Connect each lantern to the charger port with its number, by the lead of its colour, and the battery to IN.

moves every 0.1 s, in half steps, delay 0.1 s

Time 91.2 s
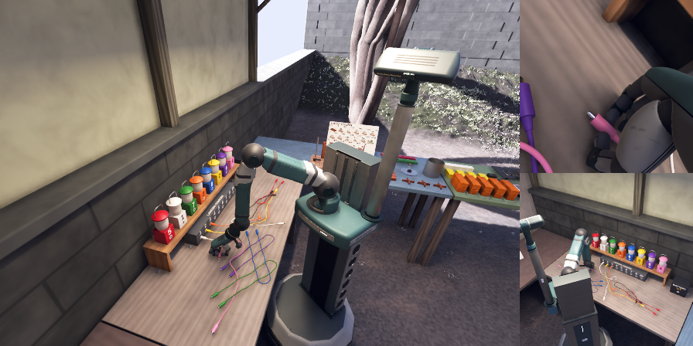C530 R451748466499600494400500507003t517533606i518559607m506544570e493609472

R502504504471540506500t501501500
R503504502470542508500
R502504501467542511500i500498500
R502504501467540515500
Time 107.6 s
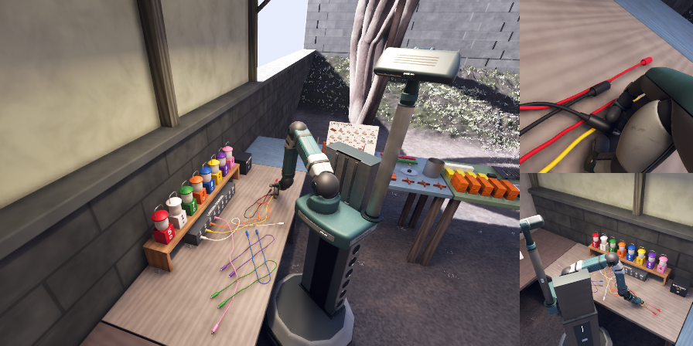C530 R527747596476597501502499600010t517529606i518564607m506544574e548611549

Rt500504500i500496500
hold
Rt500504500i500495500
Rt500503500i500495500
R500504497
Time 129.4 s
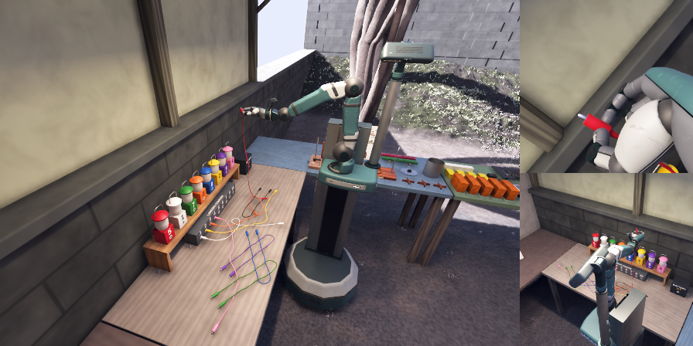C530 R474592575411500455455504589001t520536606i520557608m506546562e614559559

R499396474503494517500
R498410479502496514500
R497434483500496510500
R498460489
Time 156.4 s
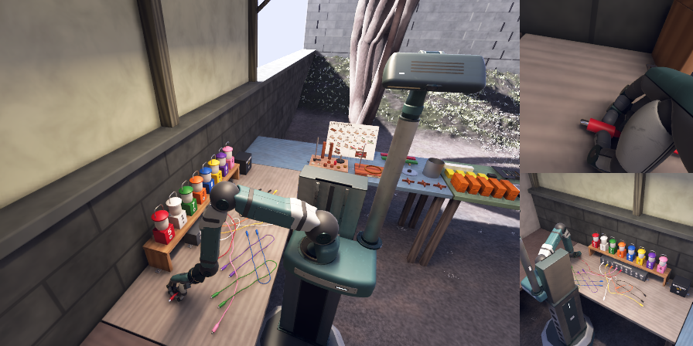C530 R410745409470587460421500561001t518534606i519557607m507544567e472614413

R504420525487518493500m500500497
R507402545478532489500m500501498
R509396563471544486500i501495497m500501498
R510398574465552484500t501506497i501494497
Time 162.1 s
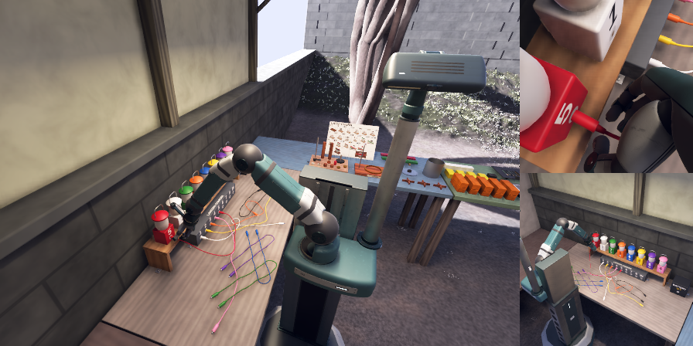C530 R406711455441570460523563575011t517529606i517566607m507544574e489592432

R501500498
Rt501504500i501495500m500500501
R498502499
R497502498i501495500
R497502498t500502500i500495500
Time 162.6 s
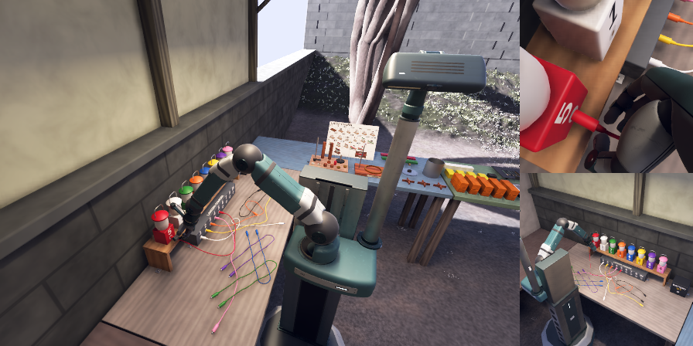C530 R406711455441570459523563574005t518532606i518561608m507543574e489592432

Rt500502500i500495500
Ri501495500
Rt500503500i501495500
R498498503t500503500i501495500
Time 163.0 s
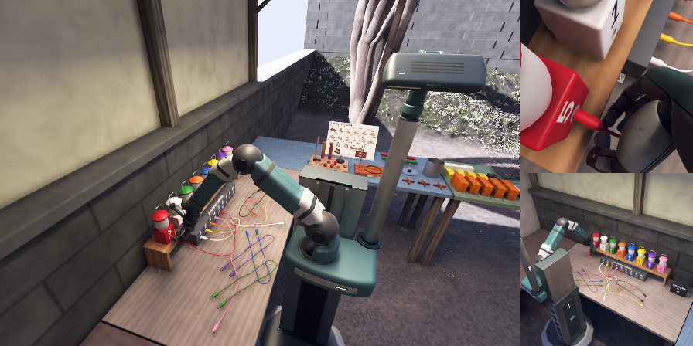C530 R406711455441570459523563574000t518534606i519556608m507543574e488593432

R494498505t500503501i500495500
R490496503500500500500t500499500i500499499
R486494502t501507496i502492495m500500498
R480494503t502515491i503485490m500500497
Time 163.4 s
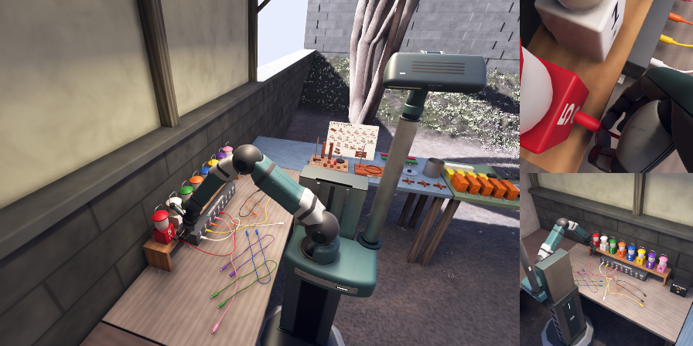C530 R406711455442570459524563574000t518536606i519554608m507544574e488593432

R478494504t503520487i504480486
R475492504m500500497
R476492502t503518489m500500497
Rm500500497
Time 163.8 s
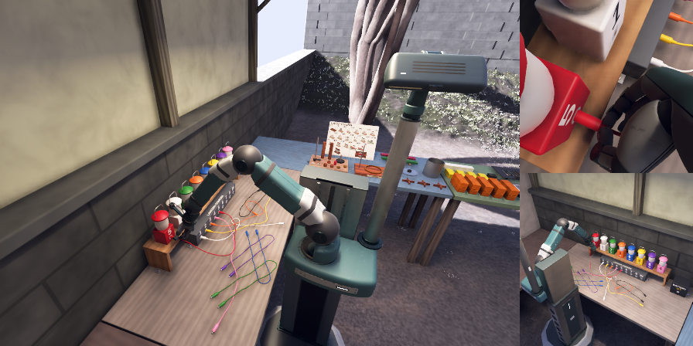C530 R405711455442570459524563574000t517539605i519553607m507544570e488593432

Rm500500497
Rt503517489
Rt502511493i503487492m499500500
R480494503t501500499i500501498m500499503
R486494502502498501500t501492502i499510501m500500505
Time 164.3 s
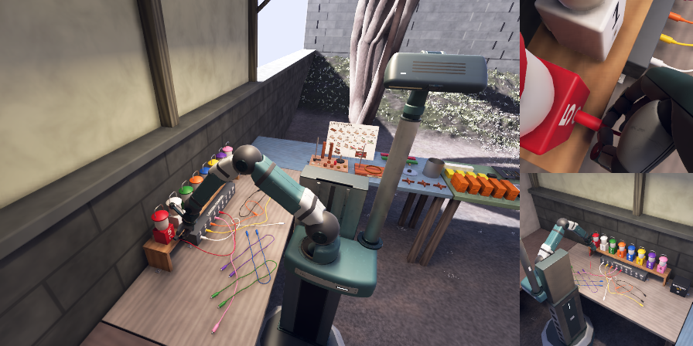C530 R405711455442570459524563574000t517539605i519554607m506544568e488593432

R492496504t500489503i498512501m500500505
R504494505500500500500t500488504i498511502m500501503
R517488507498502499500t500495501i499509502m500500502
R540476507500504500500t500499499i500502500
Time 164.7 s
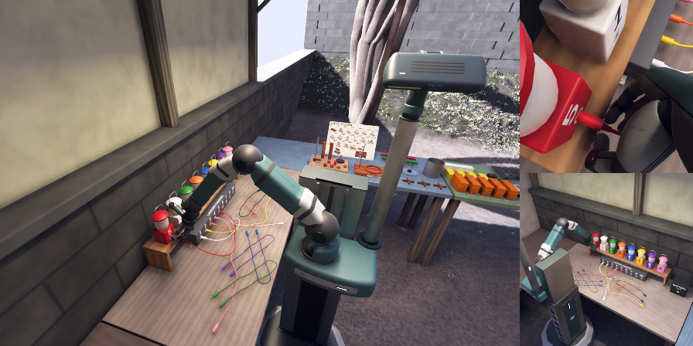C530 R406710456441570460524563574012t517528608i517566608m506544573e489591432

R556466501502500501500i500499500
R570468469506486502500t500501499i500497500
R577476432511470505500i500498500
R576486405516460509500
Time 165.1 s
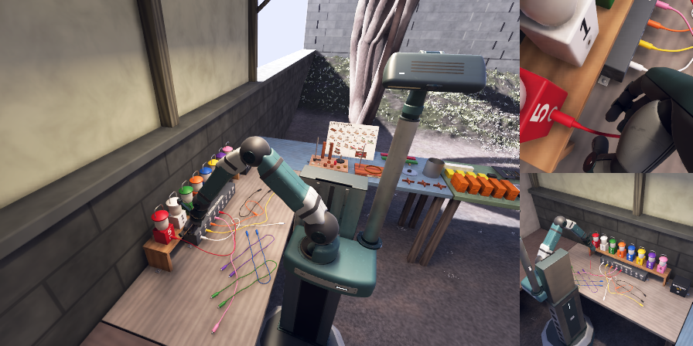C530 R418704452443571459519561577011t518529606i517566608m507543574e499581428

R572494394517454510500
R570498390519452509500
R570498390519450509500
R568496396517452510500
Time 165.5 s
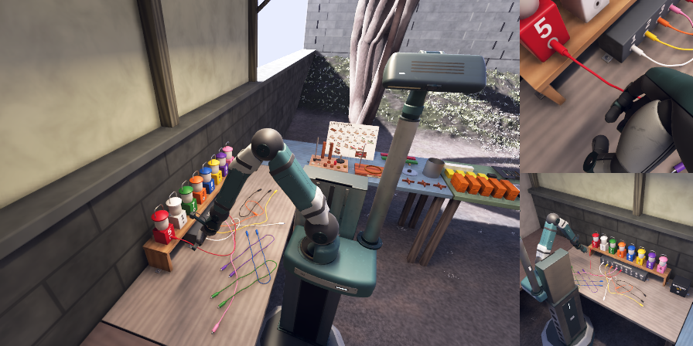C530 R435703430453573451487550586010t518529606i517565608m507543574e507573419

R563496407517456510500
R545498431511468508500
R527500456506480505500
R512500477
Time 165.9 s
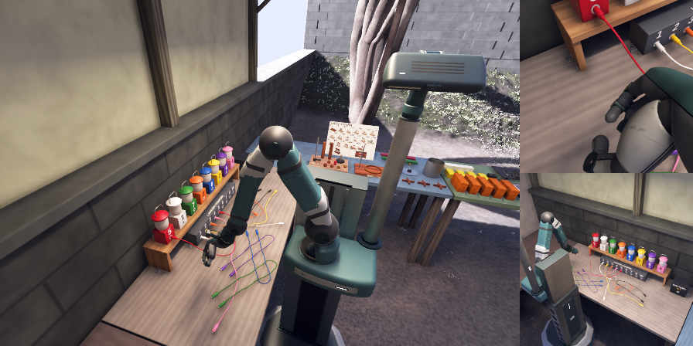C530 R447702414462576447460538583010t518529606i517565608m507543574e511570414

R503500490500496500500
hold
hold
hold
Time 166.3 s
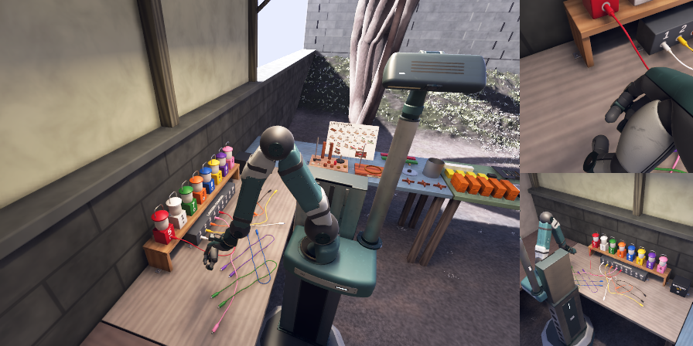C530 R448702412463576447458537582010t518529606i517565608m507543574e511570413

hold
B500500497
B500500488
B500500474
B500500459
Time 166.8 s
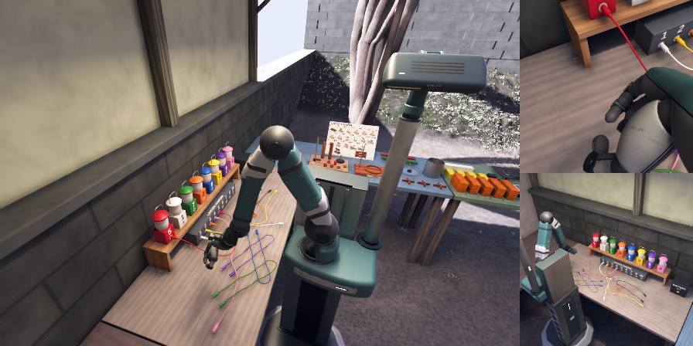C530 R448702416462576448460537584010t518529606i517565608m507543574e510570415

R499500502 B500500448
B500500438
B500500431
R502500501 B500500426
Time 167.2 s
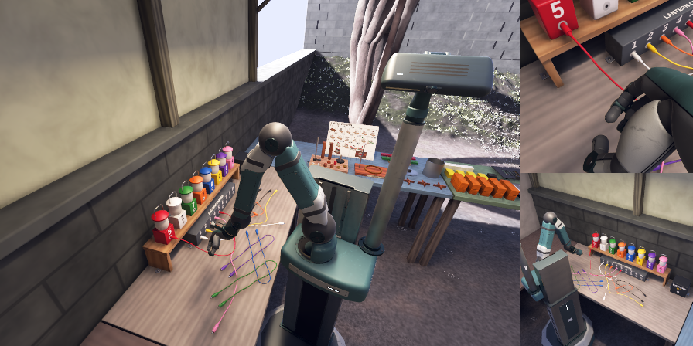C530 R448702436453576456476537590010t518529606i517565608m507543574e510570423

R502500501500502500500 B500500424
B500500425
R500500500500500500500 B500500428
B500500433
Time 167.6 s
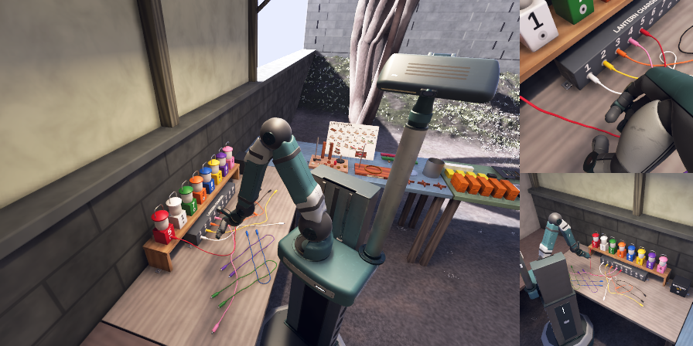C530 R454702460444576467497538593010t518529606i517565608m507543574e511570434

B500500441
B500500451
B500500464
R500500500 B500500477
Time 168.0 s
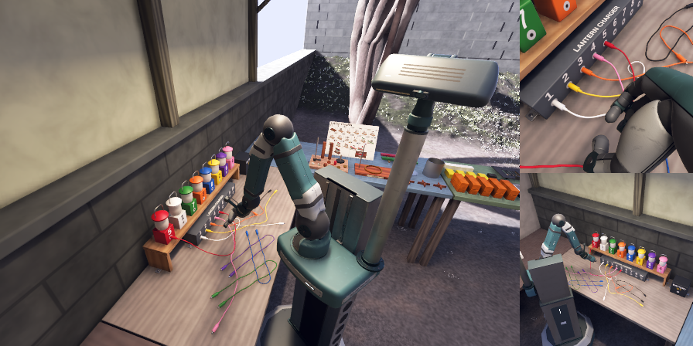C530 R461702475440576476511538592010t518529606i517565608m507543574e514570441

B499500491
R498500499 B491500499
B476500501
B461500501
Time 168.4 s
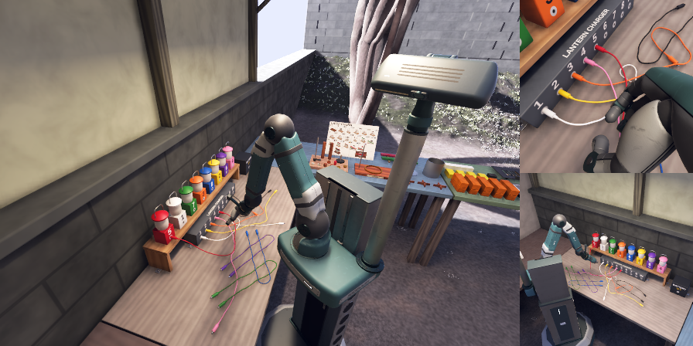C530 R465702478440576477512537592010t518529606i517565608m507543574e518570444

B450500500
B446500500
B448500500
B457500500
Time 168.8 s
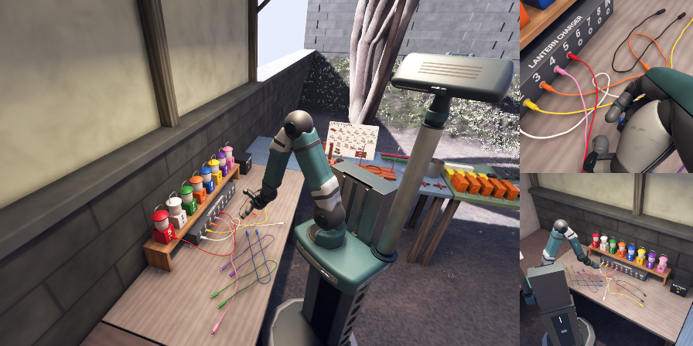C530 R484702490439576477512538592010t518529606i517565608m507543574e536570456

B471500500
B488500500
hold
hold
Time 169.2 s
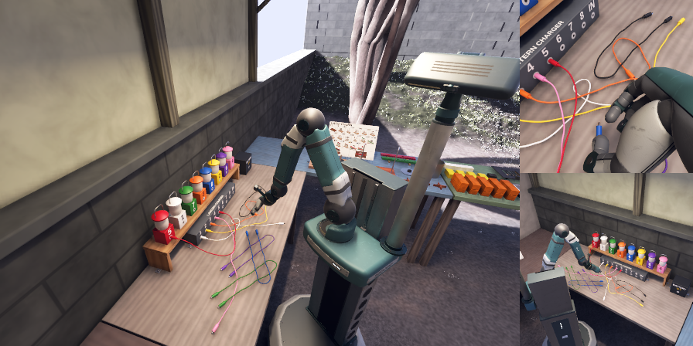C530 R490702494439576477512538592010t518529606i517565608m507543574e542570460

hold
hold
hold
hold
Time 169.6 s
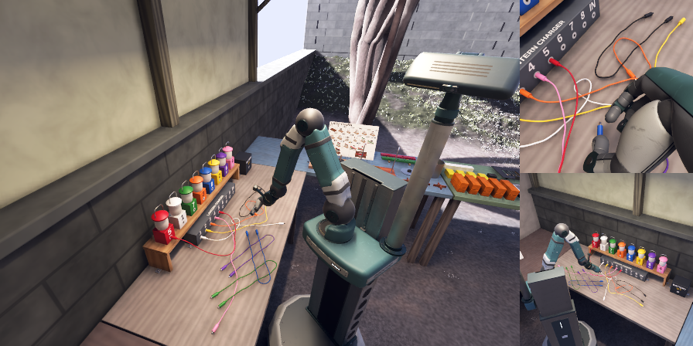C530 R490702494439576477512538592010t518529606i517565608m507543574e542570460

R493508490503494500500
R484518474507484500500
R468536452513470499500
R456550431520456500500
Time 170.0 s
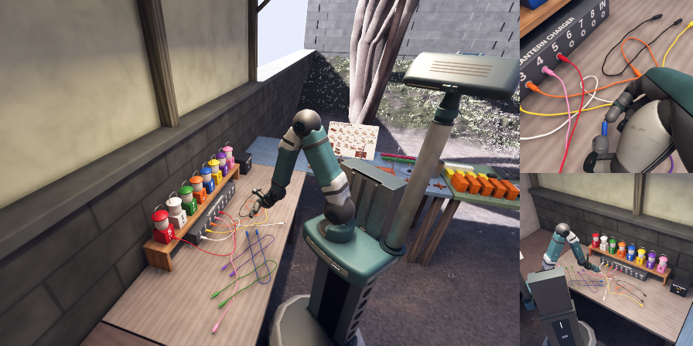C530 R487706489443578474501533594010t518529606i517565608m507543574e537573461

R448562415524448500500
R445568406526444502500
R444570400528442503500
R445570398526442504500
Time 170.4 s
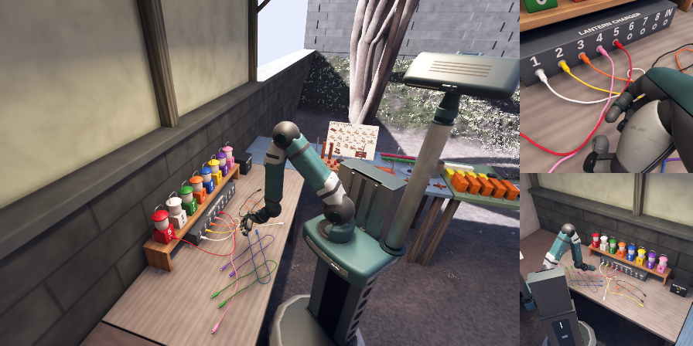C530 R476720470454583468462515591010t518529606i517565608m507543574e517586460

R452570406525448506500
R460568419521458505500
R475556450512474504500
R489540477
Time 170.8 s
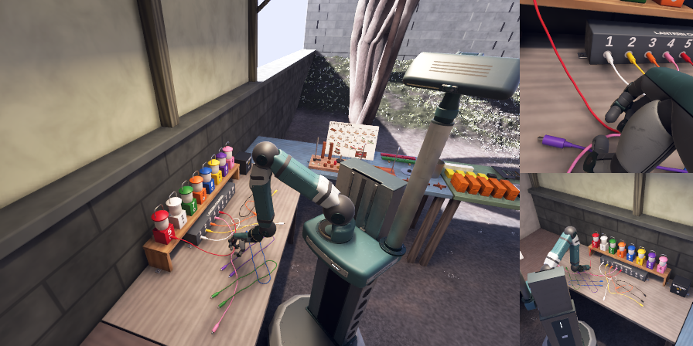C530 R468735455462587468436501577010t518529606i517565608m507543574e502603453

R497520493
hold
hold
R500500500
R498502499
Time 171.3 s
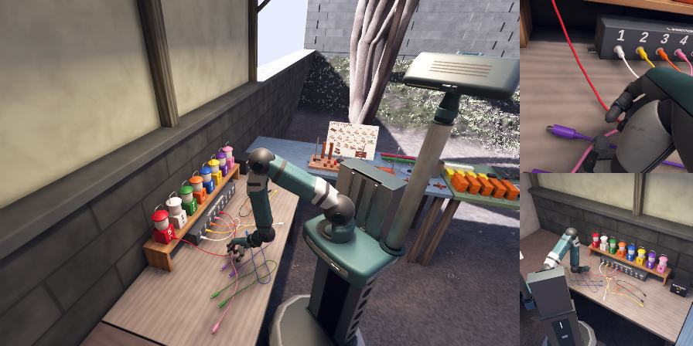C530 R468737454462587468436500577010t518529606i517565608m507543574e500605453

R492506494500498500500
R482512487500494500500
R471522479500492500500
R464530474500490500500
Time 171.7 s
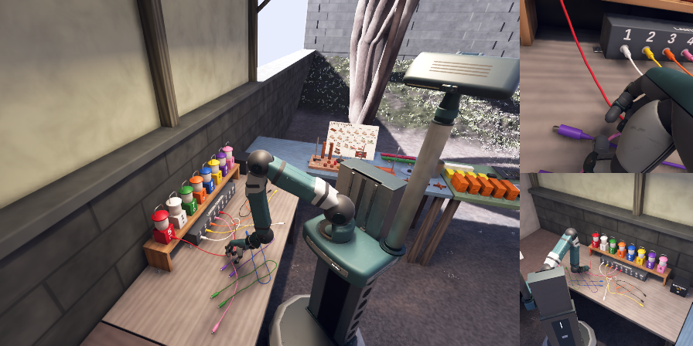C530 R464740451463587467433500575010t518529606i517565608m507543574e499608451

R466534475500492500500
R474534481500494500500
R485528489
R495520496
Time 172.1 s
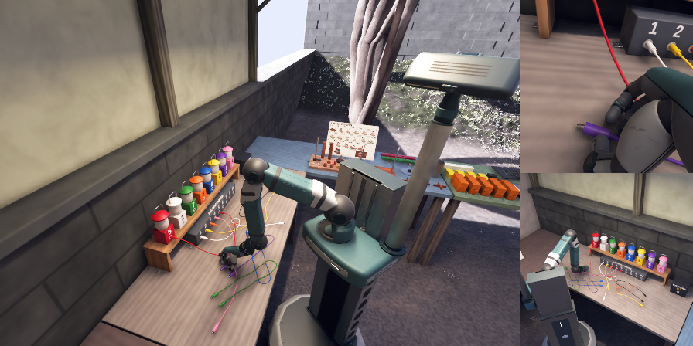C530 R459747447465587465430500571010t518529606i517565608m507543574e495615448

R498512499
hold
R501506498500500500500
hold
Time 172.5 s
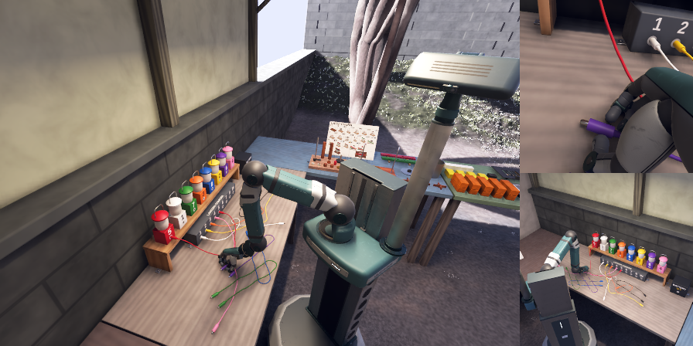C530 R459748447464587465430500571010t518529606i518565607m507543574e495616448

hold
hold
Rt500504501i501495501
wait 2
Rt499503500i500495500
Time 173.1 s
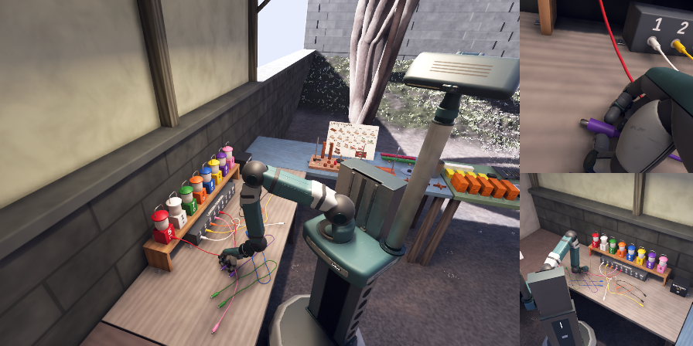C530 R459748447464586465430500571006t518532606i518561608m507543574e495616448

Ri500495500
Rt499498500i500495500
Rt499500499i500498499
Rt500506497i501494497m500500498
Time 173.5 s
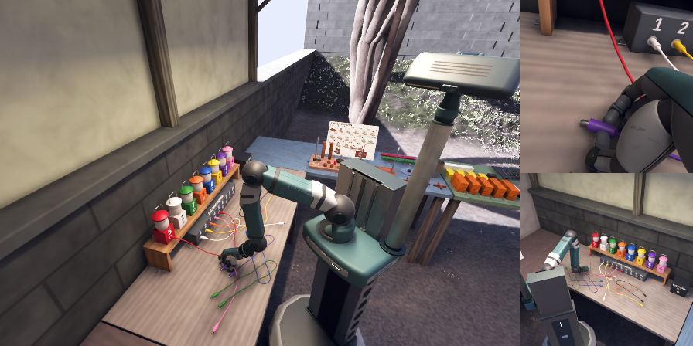C530 R459748447464586465430500571003t518532606i518557608m507543574e494616448

R503506500t501512494i502491494m500500497
Rt501513494i502489494m500500497
R501504498t501513494i502488494m500500497
R498502496m500500497
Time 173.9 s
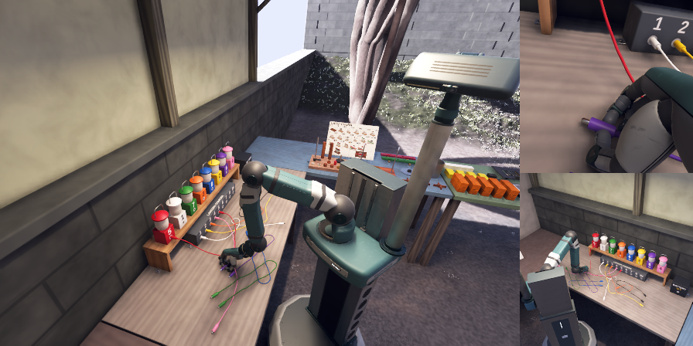C530 R459748447464587465430500571000t519535605i519556606m507543571e494617448

R493498490497498500500m500500497
R487492481496498502500m500500497
R476482468495498504500t501511494i499489493m500500497
R465472453491496506500t501507496i497493496m500500497
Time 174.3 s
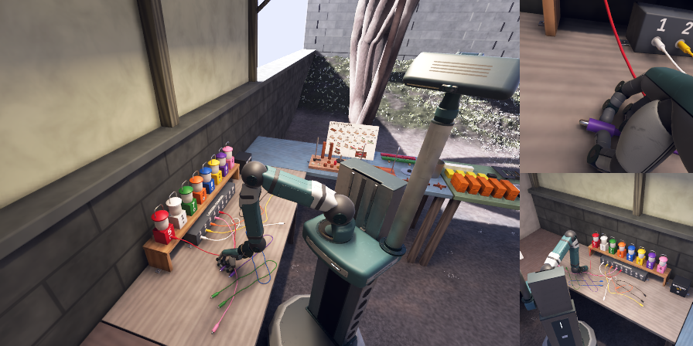C530 R457747444464586463429501571000t517535606i522556607m507543567e494615445

R454458437486496505500t501505497i497495497m500500497
R444444424483498507500t502505497
R439432421480500510500i501495498m500501498
R444420424477502511500t501507497i501494497
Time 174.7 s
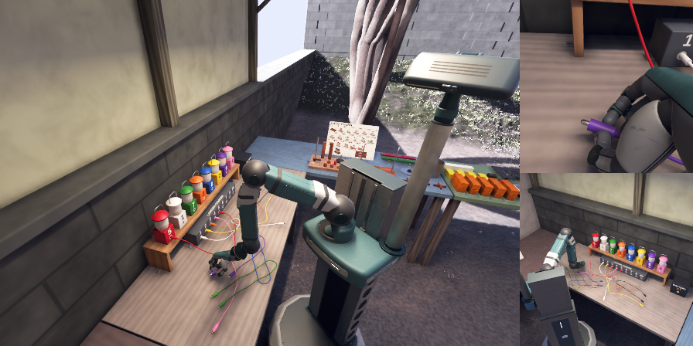C530 R446737430461579453428505569001t518534606i519557607m507543564e497607435

R449408434475506511500t501508496i501492496
R457400444471510513500t501510495i502491495m500501499
R462396453469512515500t501508496i501492496
R467390461469512515500t501510495i502491495
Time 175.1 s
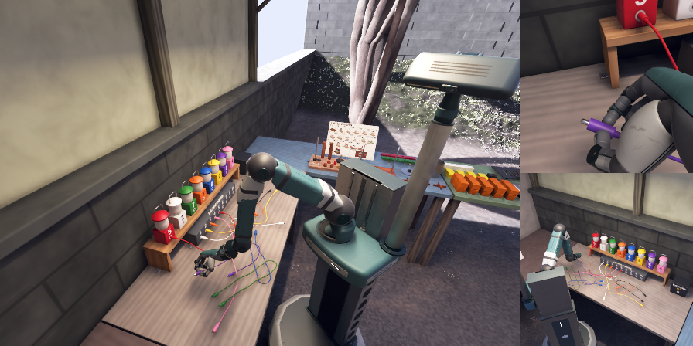C530 R435716417451565442431512571001t518535606i519556607m507545563e505594428

R469386468469512515500t501508496i501492496
R473384473472510514500t501507497i501494497
R476382478477508515500t501506497
R477380481481506516500t501505498i501495498
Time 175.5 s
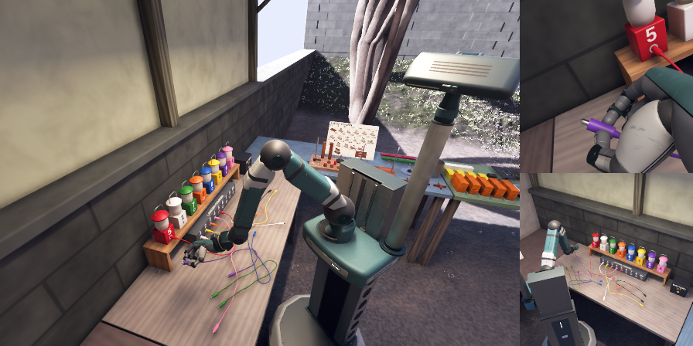C530 R428691410440546435435520574001t518534606i519556607m507545562e516581427

R480380483485502517500
R482380484488502516500t501506497i501494497
R482378487490500517500i501495497
R484378491491500519500t501507496i501494496
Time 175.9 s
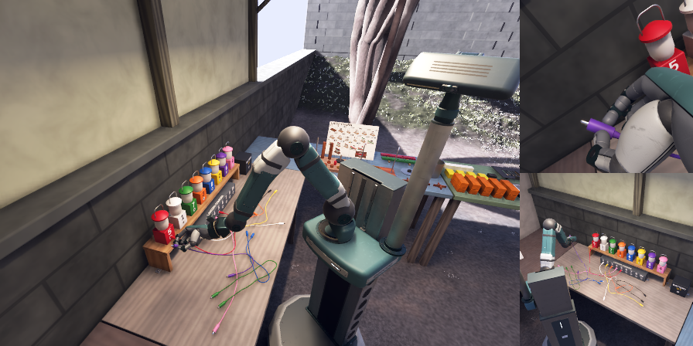C530 R424665407434532432435520573002t519534606i519556608m507545562e530571427

R488378496491502519500t501508496i502492496
R490376500491502519500t501510495i502491495
R494376505493502517500t501511494i502490494
R496376512494502515500t501512493i501489493
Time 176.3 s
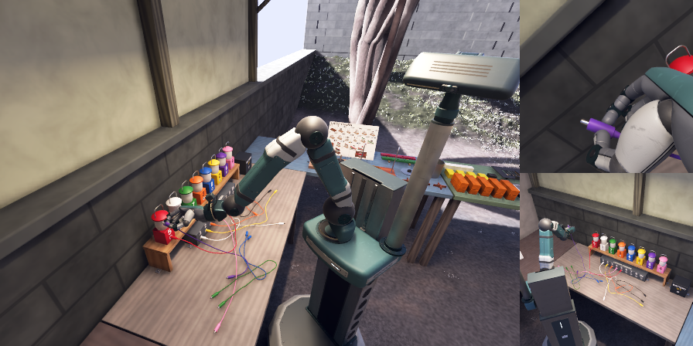C530 R421637406430518431433516573001t519534606i519556607m507545562e543565428

R497376518497504515500t502513493i502488493
R501378523498504513500t502514493i502487493
R504378528497506510500
R507380535499506509500t501513494i502489494
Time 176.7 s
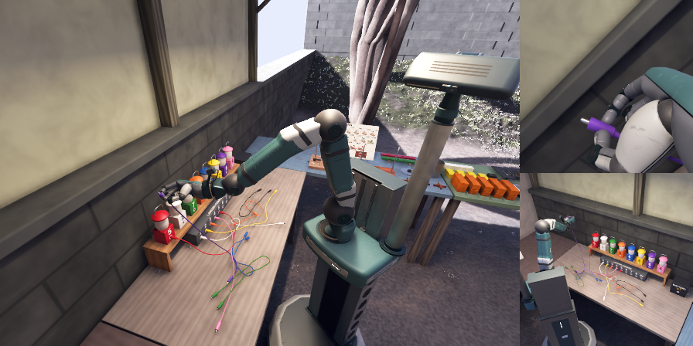C530 R421611410426510433434511574001t519535606i519556608m507545562e556561430

R515392551500510510500t501508496i502492496
R526414570500514507500t501509496
R537458586500516500500t501511495i502490495
R543514593499518492500t502512493i502489493
